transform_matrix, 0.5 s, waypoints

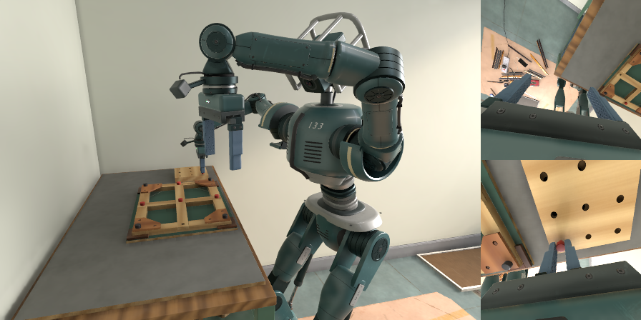R 245 -598 60, 0 0 -100, -26 -97 0, 16. L 511 234 366, 0 0 -100, 0 -100 0, 110. Base. Camera 752 777 529, -44 -85 -28, -88 47 -1
right matrix: 0.966 -0.259 0.000 0.245 -0.259 -0.966 0.001 -0.598 0.000 -0.001 -1.000 0.060; gripper: 0.016
left matrix: 1.000 0.001 0.002 0.511 0.001 -1.000 0.000 0.234 0.002 0.000 -1.000 0.366; gripper: 0.110
base: 0.000 0.000 0.000

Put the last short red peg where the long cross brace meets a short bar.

right matrix: 0.966 -0.258 -0.001 0.260 -0.258 -0.966 0.003 -0.571 -0.001 -0.002 -1.000 0.096; gripper: 0.000
